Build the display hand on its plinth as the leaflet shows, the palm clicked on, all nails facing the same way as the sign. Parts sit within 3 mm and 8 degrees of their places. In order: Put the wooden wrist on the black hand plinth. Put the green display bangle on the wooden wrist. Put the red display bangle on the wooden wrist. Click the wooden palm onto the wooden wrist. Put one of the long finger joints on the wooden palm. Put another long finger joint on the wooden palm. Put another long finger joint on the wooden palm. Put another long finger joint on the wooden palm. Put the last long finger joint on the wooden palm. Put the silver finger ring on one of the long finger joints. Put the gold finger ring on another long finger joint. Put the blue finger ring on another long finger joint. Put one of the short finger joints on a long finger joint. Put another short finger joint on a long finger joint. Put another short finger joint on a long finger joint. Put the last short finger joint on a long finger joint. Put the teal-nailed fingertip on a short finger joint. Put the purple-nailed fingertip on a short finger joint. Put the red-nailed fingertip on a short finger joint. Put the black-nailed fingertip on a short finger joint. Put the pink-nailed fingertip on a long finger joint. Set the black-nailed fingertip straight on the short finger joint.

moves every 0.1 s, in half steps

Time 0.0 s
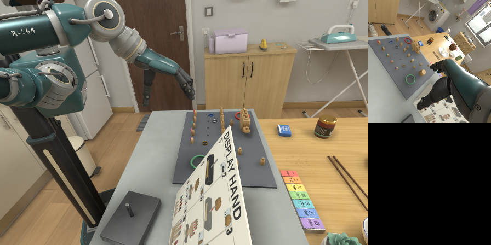C534 R480558363499600500595501530096t515488623i521606624m504606625r487607622l472604602e390514307

R499498502
R499494502
R497482503e498484499
R497468503e498468499
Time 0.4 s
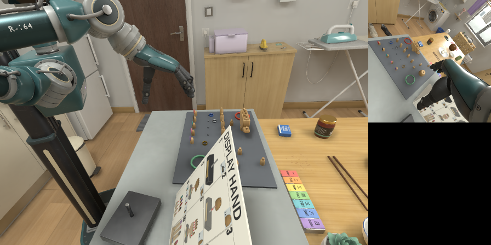C534 R480556363499600500595501530096t515488623i521606624m504606625r487607622l472604602e390513307

R497466503e498466499
R497478503e500482497
Re498494499
hold
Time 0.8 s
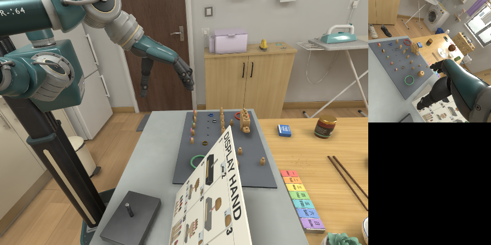C534 R479552363499600500595501530096t515488623i521606624m504606625r487607622l472604602e390507306

hold
hold
hold
B502508492
B505521477
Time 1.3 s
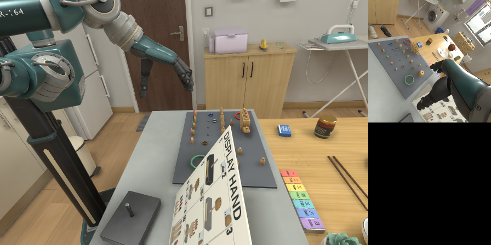C534 R479552362499600500596501529096t515488623i521606624m504606625r487607622l472604602e389507307

B509536459
B512548448
R499498507 B513554442
B513552443
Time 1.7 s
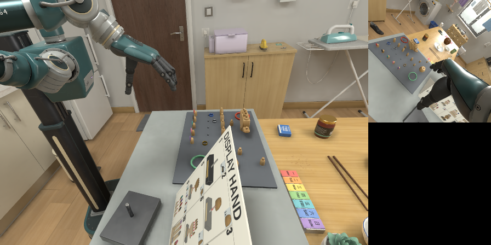C534 R467552368499600500599501513096t515488623i521606624m504606625r487607622l472604602e372507324

B512545450
B509533463
B504518479
hold
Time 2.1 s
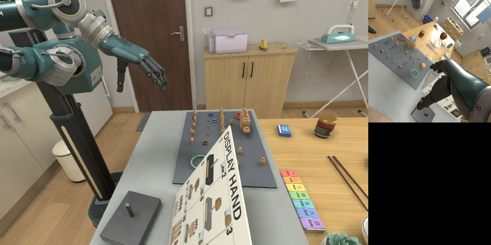C534 R462552370499600500600501504096t515488623i521606624m504606625r487607622l472604602e360508339

hold
hold
hold
hold
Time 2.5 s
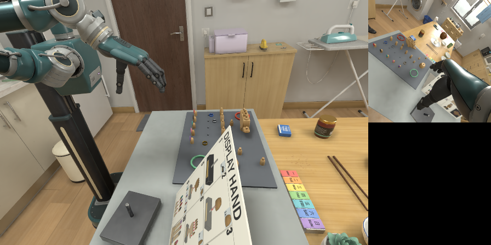C534 R462552369499600500600501504096t515488623i521606624m504606625r487607622l472604602e361507338

hold
hold
hold
hold
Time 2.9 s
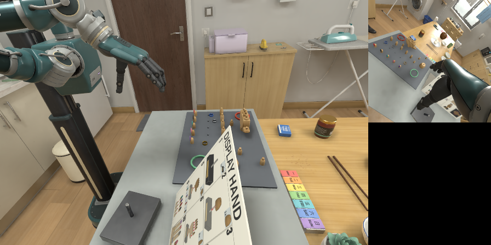C534 R462552369499600500600501504096t515488623i521606624m504606625r487607622l472604602e361507339

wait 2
Ri501500500r500492501l500499501
Ri502500500m501500500r500462496l502480507
Rm502500500r502437471l505448498
Ri502500500m502500500r502447450l507438471
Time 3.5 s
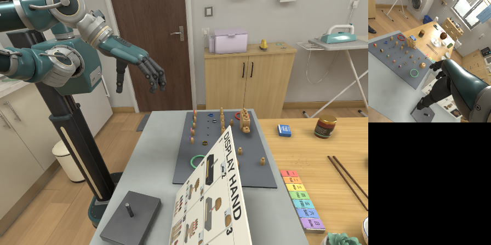C534 R462552369499600500600501504096t515488623i523605624m505606625r487566616l474580609e361507339

Rr502474451l505459452
Rl502486462
Rr501500492l500500483
Rr501500498
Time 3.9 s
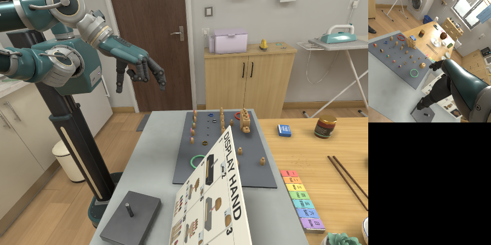C534 R462552369499600500600501504096t515488623i524605624m506606625r490540567l478538562e361507339

R499500502r500500499l500501497
R501504496503504500500l501500498
R506510487506508500500l501500499e503526487
R513520476508512499500e511544478
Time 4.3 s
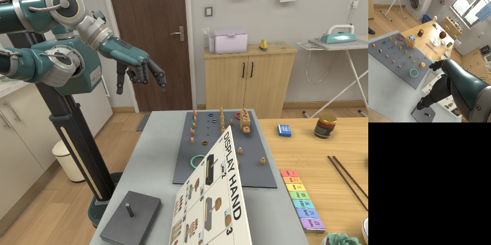C534 R462553368499600502600501501096t515488623i524605624m506606625r490540566l479539560e361509338

R520532467513518501500e516558472
R527544463517522502500e522566471
R534556466517524502500e531576471
R545566473517524504500e548582473
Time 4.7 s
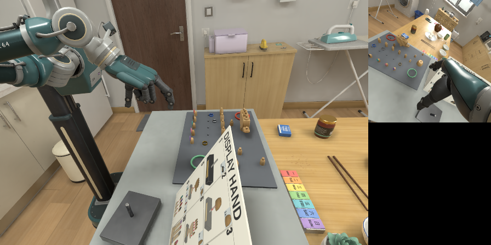C534 R468562360500599514599502486096t515488623i524605624m506606625r490540566l479539560e366523331

R554576483515524507500e561584476
R562582498512524510500e574580482
R570582513508522509500e589572489
R576580526502520510500e597564502
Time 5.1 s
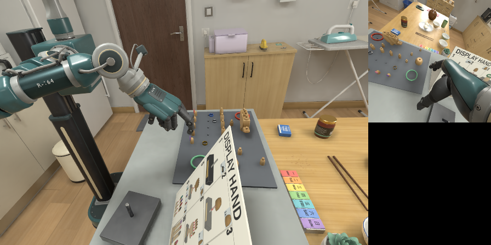C534 R482579359497597525595511470096t515488623i524605624m506606625r490540566l479539560e382541328

R578570538495518509500
R577560546489514506500e603544518
R576544547485512503500e598512524
R571526546480512499500e594490529
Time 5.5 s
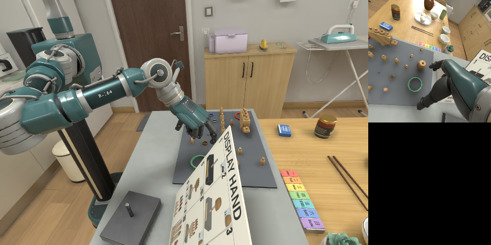C534 R499593367494598520590514459096t515488623i524605624m506606625r490540566l479539560e405550331

R562514541479510497500e586488532
R555502534478508494500e569490531
R545496528481508494500e556488527
R534494522485506493500e541488523
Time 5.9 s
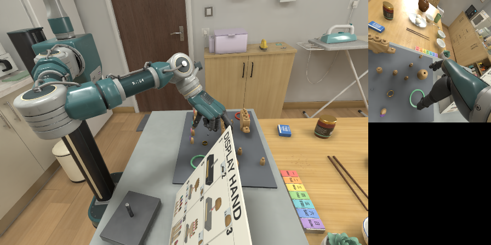C534 R512595374497600506587505451096t515488623i524605624m506606625r490540566l479539560e421547338

R524494515490504494500e531488516
R512494508493502496500
hold
hold
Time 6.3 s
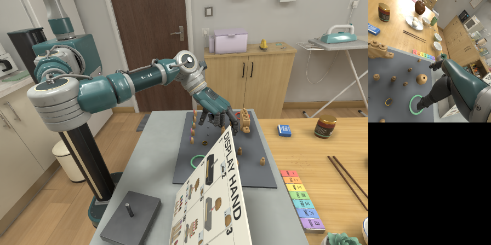C534 R515594375500600500586500449096t515488623i524605624m506606625r490540566l479539560e425545340

hold
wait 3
R496498505
hold
hold
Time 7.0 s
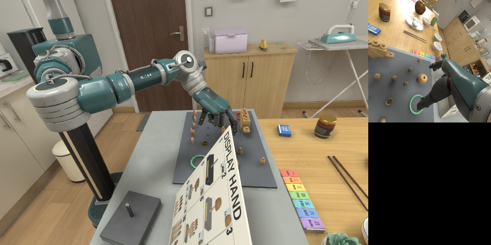C534 R515594375500600500586500449096t515488623i524605624m506606625r490540566l479539560e425545340

R506506490t500501500i500497501m500499500
R517516475t500506501i500490501m500493500
R527530460t500511501i500486501m500488500
R531542452t500514501i500488500m500488500
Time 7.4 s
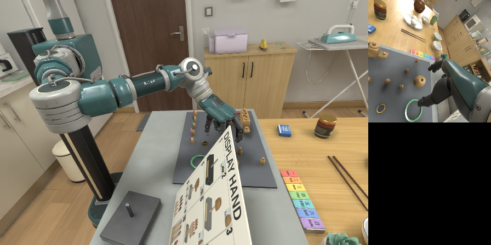C534 R520599369500600500586500449084t515496624i524593626m506597625r490540566l479539560e425546341

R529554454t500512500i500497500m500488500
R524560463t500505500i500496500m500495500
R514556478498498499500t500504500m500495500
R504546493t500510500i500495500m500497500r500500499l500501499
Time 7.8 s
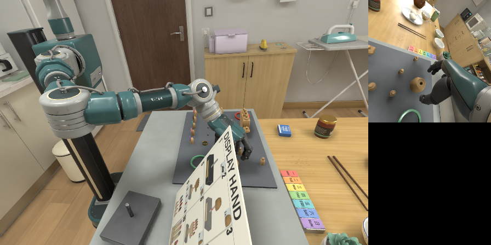C534 R525611361499600500587500450068t515505624i524588626m506589625r490540566l479539560e427551342

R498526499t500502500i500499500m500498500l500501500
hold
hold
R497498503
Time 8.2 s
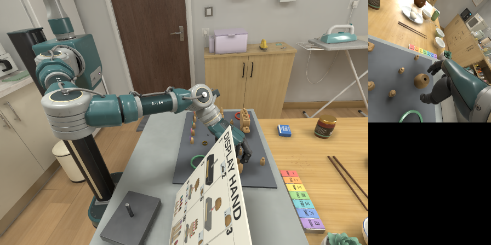C534 R525614361500600500587500450065t515507624i524587626m506587625r490540566l479540560e427552342

hold
hold
hold
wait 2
R512490492
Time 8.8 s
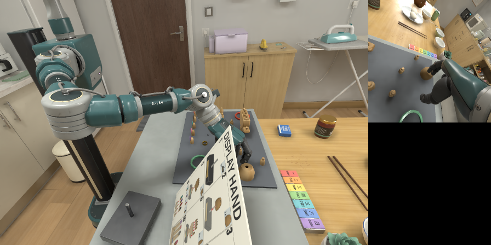C534 R525614361500600500587500450065t515507624i524587626m506587625r490540566l479540560e427552342

R526484480
R539480470e521490516
R546484466500498500500
R535502475
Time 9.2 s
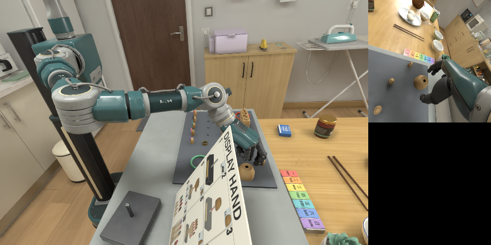C534 R534611354499600500587501451065t515507624i524587626m506587625r490540566l479540560e431551345

R517524486
R504520495
hold
hold
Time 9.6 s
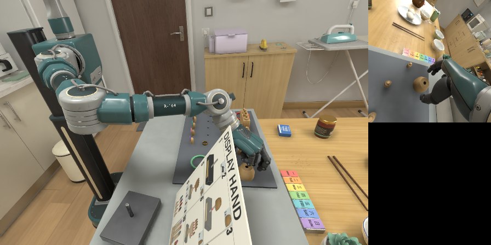C534 R535614353500600500587500451065t515507624i524587626m506587625r490540566l479540560e433552347

hold
hold
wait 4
R499514502
R498530499
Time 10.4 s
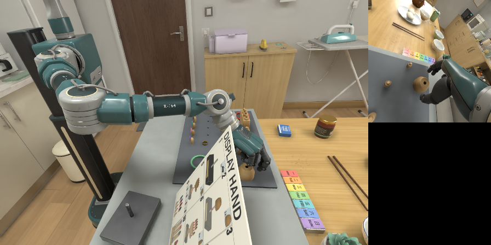C534 R535615353500600500587500451065t515507624i524587626m506587625r490540566l479540560e433553347

R497540500
R497538503
R497534503
R499524502
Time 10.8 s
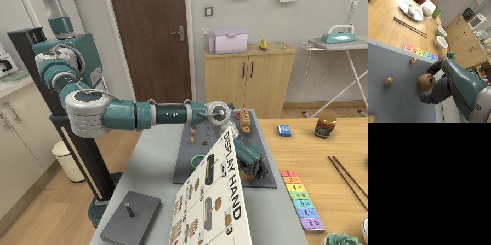C534 R535624353500600500587500451065t515507624i524587626m506587625r490540566l479540560e434556348

R499512502
hold
hold
R496498502t500503500i500498500m500497500
Rt500505500i500496500m500495500
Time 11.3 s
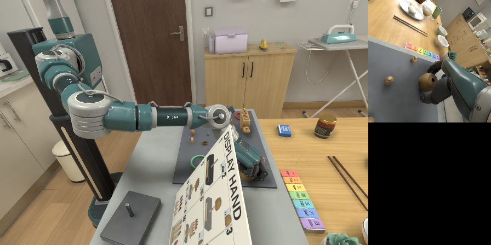C534 R536626353500600500587500451065t515507624i524587626m506587625r490540566l479540560e434557348

Ri500496500m500495500
Rt500505500i500496500m500495500
Rt500504500i500496500m500495500
Rt500504500i500495500m500495500
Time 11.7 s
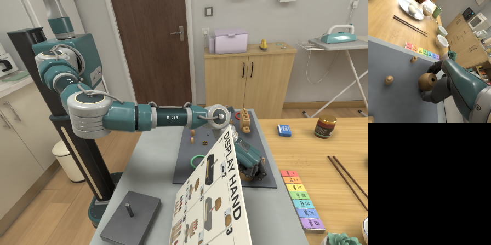C534 R535626353500600500587500451053t515513624i524582626m506580625r490540566l479540560e434557348

Rt500504500i500495500m500495500
Rt500504500i500495500m500495500
Rt500499500i500494500m501500500
Rt500502500i500499500m500499500
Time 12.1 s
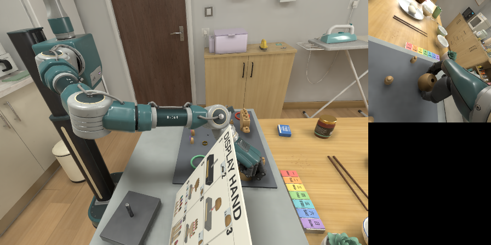C534 R535626353500600500587500451047t515514624i524576626m506577626r490540566l479540560e434557348

Rt500508499i499498499m500497499r500500499l500500499
Rt501513498i499496499m500494498r500500497l500500497
Rl501500497
Rt501512498i500493499m500494498r500500497
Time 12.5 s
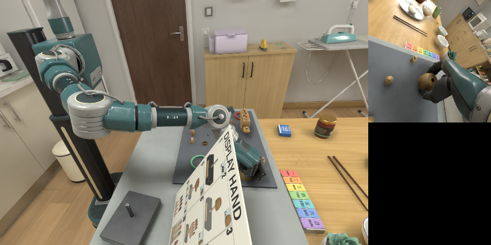C534 R535626353500600500587500451045t515517624i524577625m506576625r490540563l479540557e434557348

Rm500494499r500500497l501501498
Rl500500498
Rr500500497l500500498
R497494503r500501497l500500498
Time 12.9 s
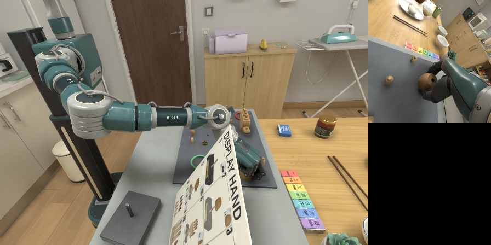C534 R535626353500600500587500451045t515517624i524577625m506576625r490540560l479540554e434557348

R497480503
R492462503r500501498l500501498
R465454504e474478475
R435456507e449474458
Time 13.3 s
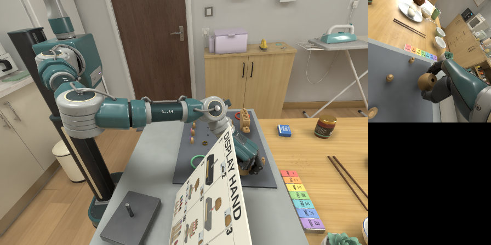C534 R531618353500600500587500451045t515517624i524577625m506576625r490541557l478541552e431554345

R410464512r500501499l500501498e431480451
R398474514e424486453
R395480515e419484456
R393482513r500501499
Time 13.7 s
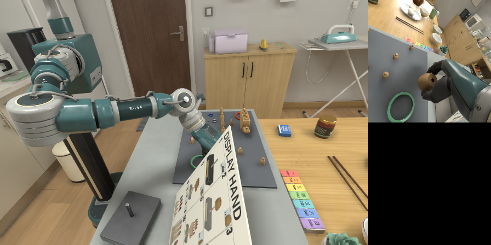C534 R509613356501600500587499451044t515517624i524577625m506576625r490542557l478542551e415550335

R393482508
R393480498
R395478483
R397478472
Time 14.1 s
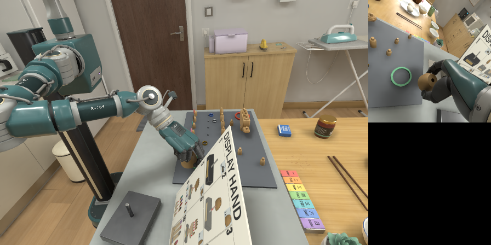C534 R487608354501600499587499451044t515517624i524577625m506576625r490542556l478542550e395547329

R402480460
R407480448
R416478438
R421480432499500502500e396490510
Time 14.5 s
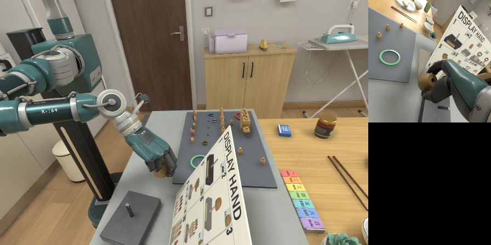C534 R468604342500600499587500451044t515517624i524577625m506576625r490542556l478542550e371543328

R425480425
R428480424
R431484424
R437494429
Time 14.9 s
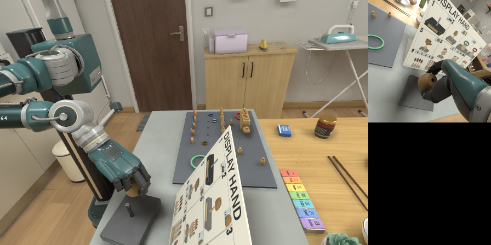C534 R453601325500600499587500451044t515517624i524577625m506576625r490542556l478542550e351540333

R455514451e463498515
R477530475
R492524493
hold
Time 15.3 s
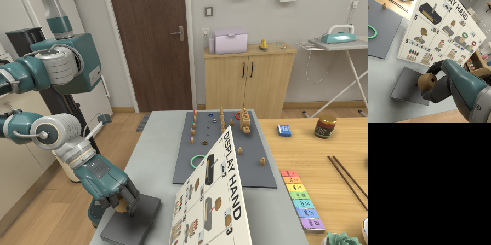C534 R448605320500600499587500451044t515517624i524577625m506576625r490542556l478542550e345540335

hold
hold
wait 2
R502500501
R503500500
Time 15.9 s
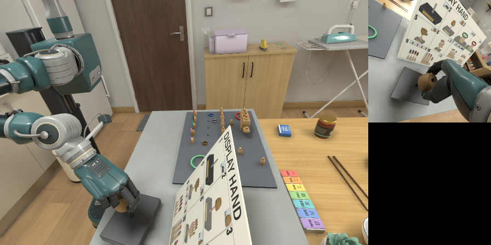C534 R448605320500600499587500451044t515517624i524577625m506576625r490542556l478542550e345540335

hold
hold
hold
hold
hold
R500498503
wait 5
R500500506499500502500
R501504508496502502500
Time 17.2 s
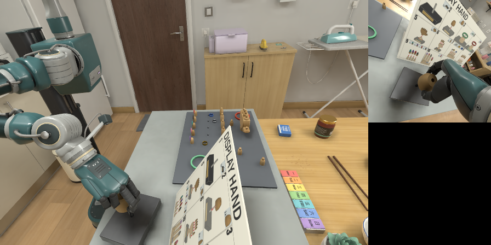C534 R448605320499600499587500451044t515517624i524577625m506576625r490542556l478542550e346540335

R502506507
R502506504
R500506500
R500506500
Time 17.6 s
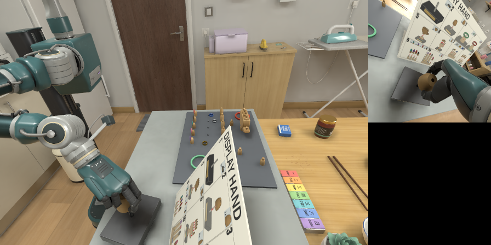C534 R449607321499600497587500450044t515517624i524577625m506576625r490542556l478542550e347540334

R499506502
R500508503
R500510503
R500510503
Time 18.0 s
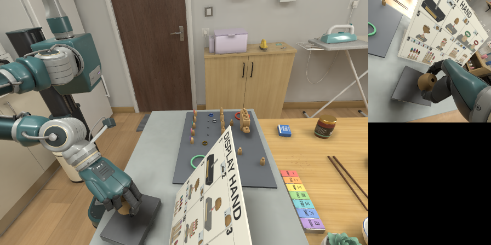C534 R449609321499600497587500450044t515517624i524577625m506576625r490542556l478542550e347540334

R499510502
R499510502
R500510503
R500510503
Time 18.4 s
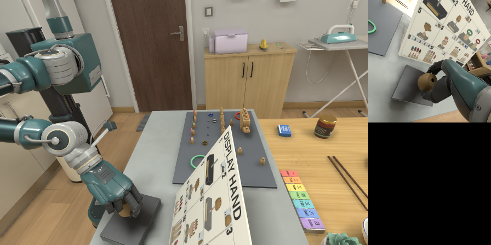C534 R449611321499600497587500450044t515517624i524577625m506576625r490542556l478542550e348540334

R500510503
R499510502
R499510502
R500510503
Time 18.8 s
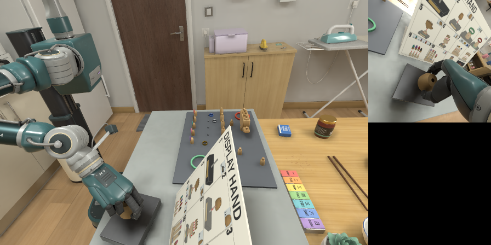C534 R449614320499600497587500450044t515517624i524577625m506576625r490542556l478542550e349540333

R500510503
R500510503
R500510503
R500510503
